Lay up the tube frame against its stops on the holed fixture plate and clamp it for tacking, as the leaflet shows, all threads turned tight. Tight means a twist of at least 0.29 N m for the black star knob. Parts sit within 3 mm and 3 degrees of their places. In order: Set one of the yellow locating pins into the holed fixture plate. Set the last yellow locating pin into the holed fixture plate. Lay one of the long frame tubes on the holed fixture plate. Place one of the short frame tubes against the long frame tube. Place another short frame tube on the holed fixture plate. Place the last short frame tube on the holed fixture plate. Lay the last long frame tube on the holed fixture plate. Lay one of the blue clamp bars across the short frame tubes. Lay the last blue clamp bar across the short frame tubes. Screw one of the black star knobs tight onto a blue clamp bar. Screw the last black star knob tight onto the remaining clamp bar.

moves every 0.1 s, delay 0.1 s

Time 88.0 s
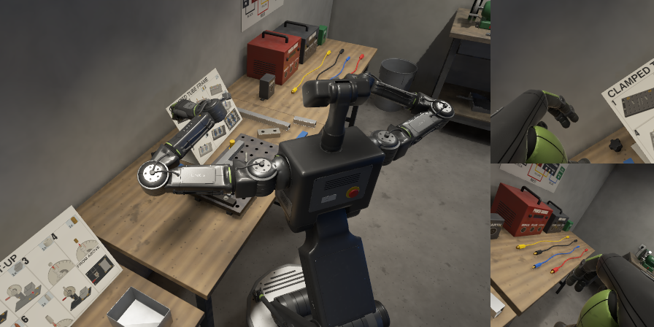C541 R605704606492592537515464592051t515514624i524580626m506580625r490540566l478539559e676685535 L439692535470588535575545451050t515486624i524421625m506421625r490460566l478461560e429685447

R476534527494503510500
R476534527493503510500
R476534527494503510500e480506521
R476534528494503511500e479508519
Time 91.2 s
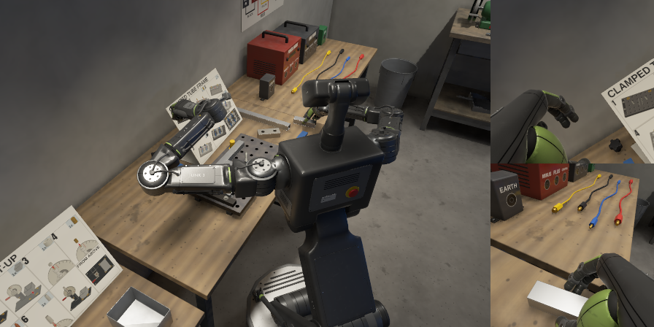C541 R575763639455588518538500592034t516521624i524570626m506570625r490540566l478539559e645707558 L439692535470588535575545451050t515486624i524421625m506421625r490460566l478461560e429685447

R501502499t499504500i500500499m500501500
Rt500504500i500502500m500502500
Rt501500500i500498500m500499500
Rt501514497i499490498m500490497r500500499l500500499
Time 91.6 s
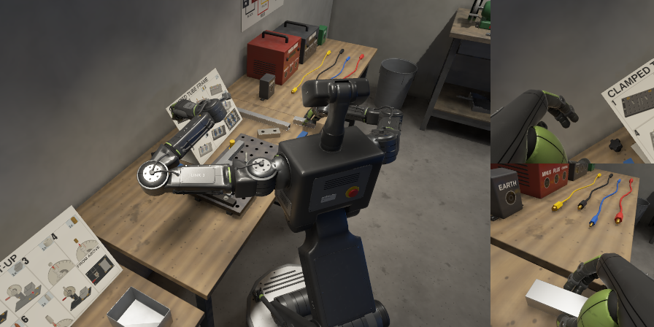C541 R575764639455588518538500592030t515524624i524569625m506569625r490540566l478539559e645708558 L439692535470588535575545451050t515486624i524421625m506421625r490460566l478461560e429685447

Rt503527491i498482495m499484494r500500497l501500497
R500499499t504537485i497479493m499481492
Ri497481493m499483492r500500497l501501497
Rt504537484i497480493m499482492r500500497l501501497
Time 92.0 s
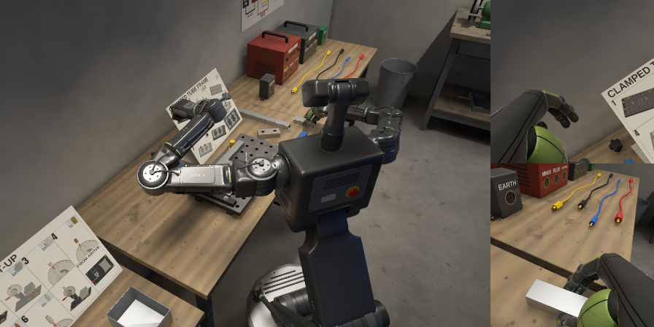C541 R575764639455588518538500592024t515526624i523565625m506565625r490540563l479539557e645708558 L439692535470588535575545451050t515486624i524421625m506421625r490460566l478461560e429685447

R500498499
R500492499r500500497l500500498
R499484497l500500498
R493473491500501501500r500501497l500500498e503486502
